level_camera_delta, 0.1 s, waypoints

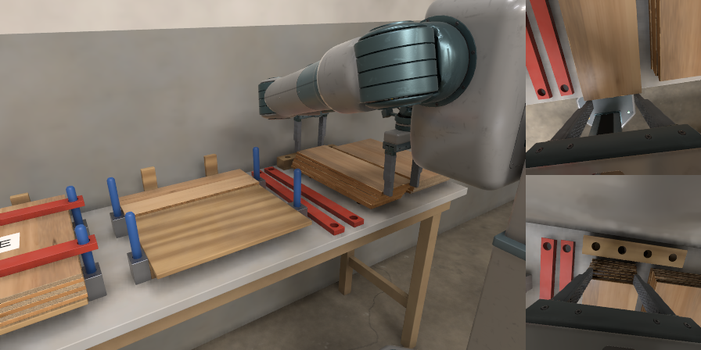R 163 434 1285, -2 100 4, 86 0 51, 96. L 378 437 921, 2 100 -3, 86 0 51, 96. Base. Camera 524, -1 39 92, 100 2 0

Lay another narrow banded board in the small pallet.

R504503488496499498499 L494500512504499502500 B500500500
